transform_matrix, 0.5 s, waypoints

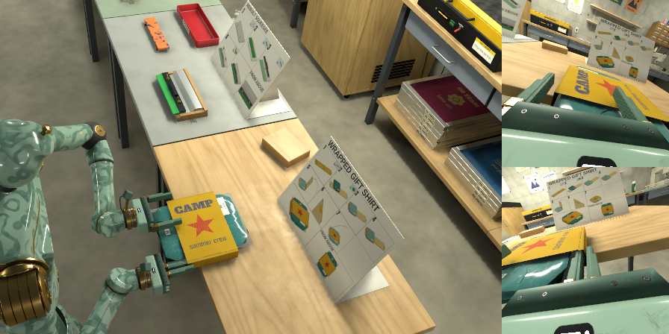R 523 -94 21, 100 -2 0, -2 -100 -1, 7. L 534 108 52, 100 -3 1, -3 -100 9, 110. Base. Camera 228 -954 1409, 32 61 -72, 92 -37 10
right matrix: 0.004 -0.022 1.000 0.523 -0.008 -1.000 -0.022 -0.094 1.000 -0.008 -0.005 0.021; gripper: 0.007
left matrix: -0.008 -0.027 1.000 0.534 0.095 -0.995 -0.027 0.108 0.995 0.094 0.011 0.052; gripper: 0.110
base: 0.000 0.000 0.000

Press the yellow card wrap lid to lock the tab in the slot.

right matrix: 0.004 -0.022 1.000 0.513 -0.008 -1.000 -0.022 -0.095 1.000 -0.008 -0.004 0.020; gripper: 0.008
left matrix: -0.009 -0.027 1.000 0.512 0.094 -0.995 -0.026 0.111 0.996 0.094 0.011 0.053
